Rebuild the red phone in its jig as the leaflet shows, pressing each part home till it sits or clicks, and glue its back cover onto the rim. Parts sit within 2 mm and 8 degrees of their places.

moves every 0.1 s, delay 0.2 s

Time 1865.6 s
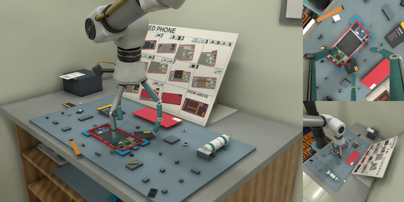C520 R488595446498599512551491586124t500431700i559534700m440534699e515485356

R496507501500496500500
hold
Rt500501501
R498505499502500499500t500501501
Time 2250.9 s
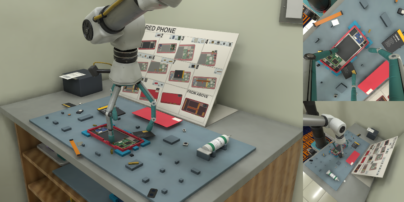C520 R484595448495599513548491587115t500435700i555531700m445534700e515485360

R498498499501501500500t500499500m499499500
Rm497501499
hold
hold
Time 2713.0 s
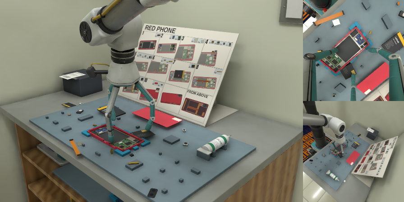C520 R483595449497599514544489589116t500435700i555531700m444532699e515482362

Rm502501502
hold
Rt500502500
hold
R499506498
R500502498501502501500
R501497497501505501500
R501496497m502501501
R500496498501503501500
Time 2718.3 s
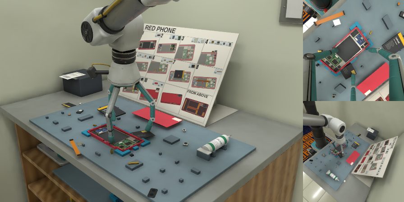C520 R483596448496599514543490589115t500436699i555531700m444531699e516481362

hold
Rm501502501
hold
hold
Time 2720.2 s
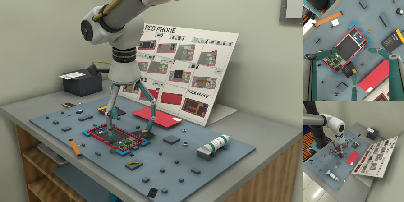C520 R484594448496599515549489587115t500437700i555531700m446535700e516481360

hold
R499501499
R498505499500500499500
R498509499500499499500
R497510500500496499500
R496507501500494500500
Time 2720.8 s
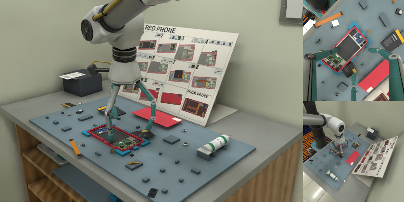C520 R484594448496599515549489587115t500436700i555531700m445532699e516481360

R496507501500495500500
hold
hold
hold
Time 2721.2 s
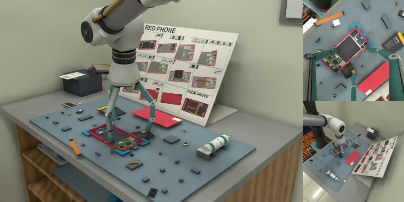C520 R483596448495599514544490589115t500436699i555531700m445532699e516482362

Rm500500501
Rt500501501
hold
hold
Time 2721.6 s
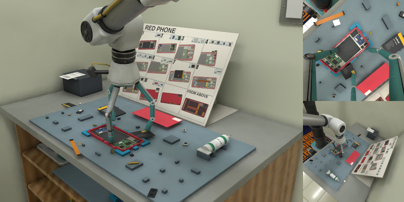C520 R483596448496599513544490589115t500435699i555531700m445532699e515482362

Rt500502500
hold
hold
Rt500503501m499501502
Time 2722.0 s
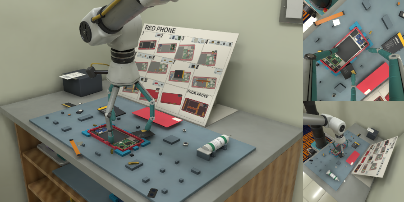C520 R483595449497599514544489589115t500435699i555531700m445532699e515482362

hold
hold
Rt500503500
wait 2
R500506499
R501502498501503502500
R502497497501505502500e502495496
R502496497501505501500t500503501m498501500
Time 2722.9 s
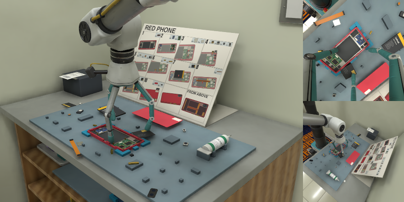C520 R483595448497599514544489589115t500436699i555531700m445532700e515482362

Rt500501500
R498498499t500498500
Rm500499499
Rm501499499
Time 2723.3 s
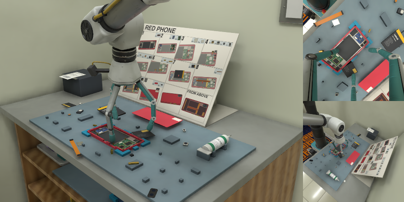C520 R484594448497599515548489587114t500438700i555531700m444533700e516481360

hold
R498503500
R498507499
R497510500500499500500
R496509501500496500500
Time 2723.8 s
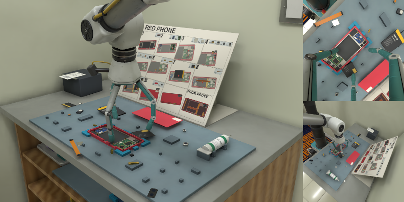C520 R484594448496599515548489587115t500436700i555531700m445532699e516481360

R495507501500495500500
R496507501500496500500
R497506500
hold
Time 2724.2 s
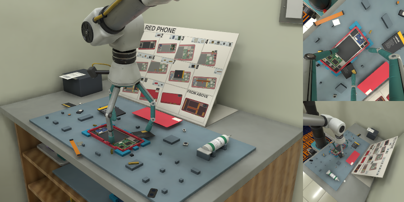C520 R484596448495599514545490589115t500436699i555531700m445532699e516481362

hold
hold
hold
Rm501501501
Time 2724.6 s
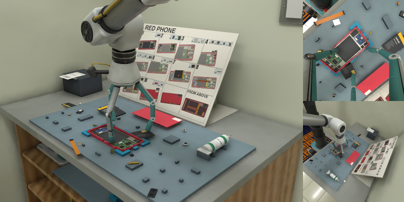C520 R483596448496599513544490589115t500436699i555531700m444532699e516481363

hold
Rm501501502
hold
Rm501502502
hold
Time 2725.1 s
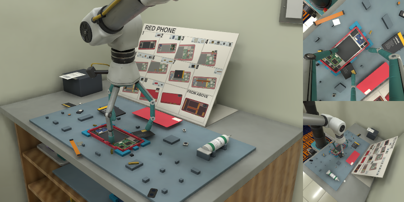C520 R483595449497599514544489589115t500435699i555531700m444531699e516481362

hold
Rt500501500
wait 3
R499504498501501502500t500502501
R500499497501504502500m500503500
R501496497501505502500
R500496498501504501500t500501500
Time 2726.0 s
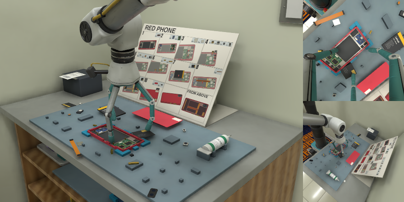C520 R484595448497599514544489589115t500436700i555531700m445532700e516481362

Rt500499500m499500500
Rm500498500
hold
hold
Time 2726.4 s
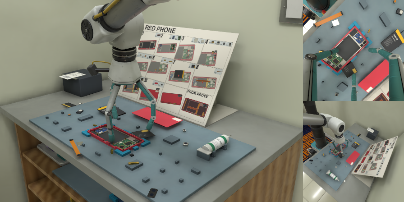C520 R484594448496599515548489587115t500437700i555531700m445534700e516481360

R498505499
R498509499500500499500
R497510500500497499500
R496508501500495500500
R496507501500495500500
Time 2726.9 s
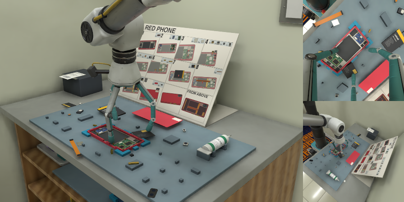C520 R484595448496599515548489587115t500436700i555531700m445532700e516481360

hold
hold
hold
Rt500500499
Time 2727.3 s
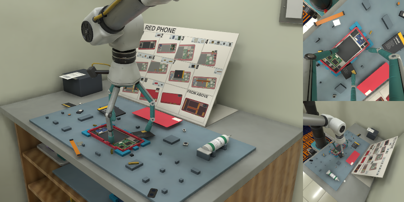C520 R483596448496599513544490589115t500436700i555531700m444532699e516481362

hold
hold
R498506499501499501500t500500501
hold
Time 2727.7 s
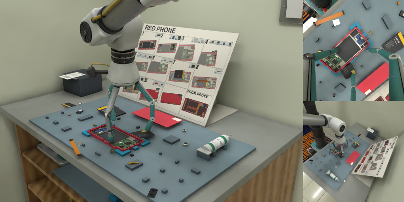C520 R483596448497599514544489589115t500435698i555531700m444531699e516482362

Rt500501501
Rt500501501
Rm502502501
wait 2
R499507499m502502501
hold
Rt500501500
R499506499501500502500
R500501498501503502500t500502500m503503501
R501497497501505501500
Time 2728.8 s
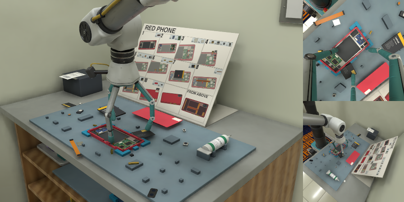C520 R483595448497599514544489589116t500435700i555531700m444531699e516482362

R501496497501505501500
R500496498
Rt500499500m499499500
Rm498498500
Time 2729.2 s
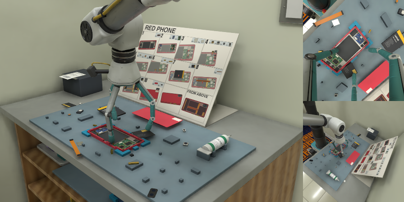C520 R484595448497599514548489587114t500437700i555531700m447534700e516482360

hold
hold
R498505500
R497509500500499499500
R496510500500497499500
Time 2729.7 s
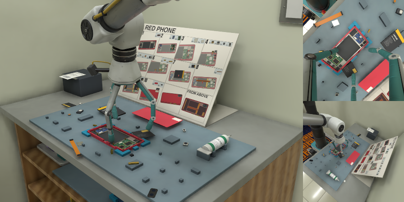C520 R484594448496599515549489587114t500436700i555531700m445532700e516481360

R496508501500494500500e499500509
R496507501
hold
hold
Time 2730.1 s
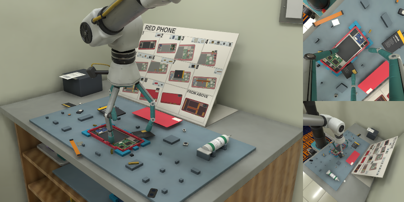C520 R484596448496599514546489588115t500437699i555531700m445532700e516482361

Rm501500500
hold
hold
hold
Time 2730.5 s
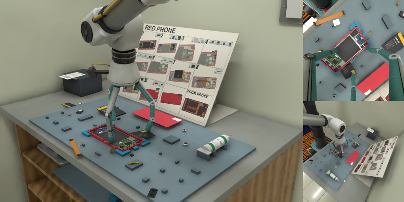C520 R483596449496599514544489589115t500436699i555531700m444532699e516481362

hold
Rt500501501m501501501
hold
hold
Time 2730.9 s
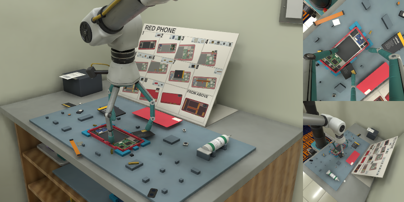C520 R483595449497599514544489589116t500435699i555531700m444532699e516481362

hold
Rm502501501
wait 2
Rt500502500m502501502
hold
R498506498
R500502498501502501500
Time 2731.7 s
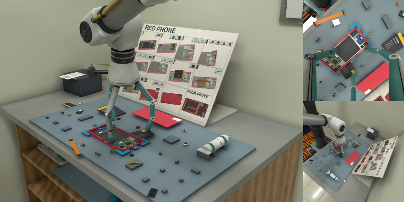C520 R483595449497599514544489589115t500435700i555531700m444532699e516481362

R501497497501505501500m502501501
R501496497
hold
R498498499500501501500t500499500m499499499
Rm498499499
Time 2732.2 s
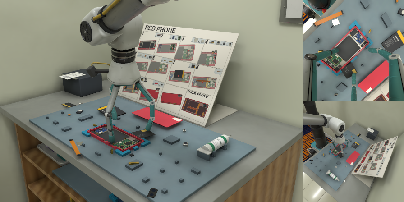C520 R484595448497599514548489587114t500437700i555531700m446533701e516481361

hold
hold
R498505499501500499500
R498509499
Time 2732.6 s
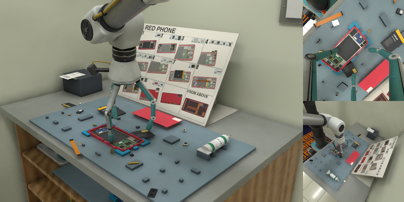C520 R484594448496599514549489587115t500436700i555531700m444532700e516481360

R497510500500497499500
R496507502500494500500
hold
hold
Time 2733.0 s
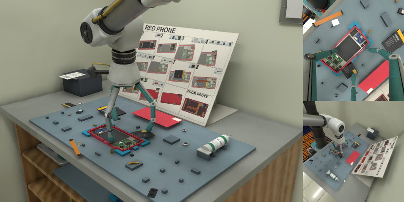C520 R484595448496599514547489587115t500436699i555531700m444532700e516482361

R498506499
hold
hold
Rm501500500
